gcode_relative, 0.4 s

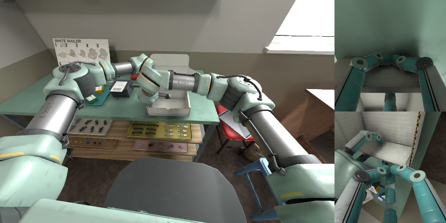R 544 172 97, 47 29 -83, -83 47 -30, 0, tips 0 -8 147, 8 4 147, -6 4 148. L 617 182 23, 0 0 -100, 82 58 0, 4, tips 0 9 142, 6 -1 141, -12 -7 144. Base. Head 7 46. Camera 106 11 490, 69 8 -72, 12 -99 0

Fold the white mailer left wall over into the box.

T1 G91 G1 X1.3 Y0.6 Z-10.5 A0.0 B0.0 C-0.5 S46.2
T1 M100 (thumb) 0.0 29.2 -24.1
T1 M100 (index) -36.2 -20.3 -38.6
T1 M100 (middle) 37.3 -21.4 -40.8
T2 G91 G1 X0.0 Y0.0 Z0.0 A0.0 B0.0 C0.0 S25.2
T2 M100 (thumb) 0.0 -1.2 -1.1
T2 M100 (index) -1.0 0.0 -1.0
T2 M100 (middle) 2.0 1.0 -2.5
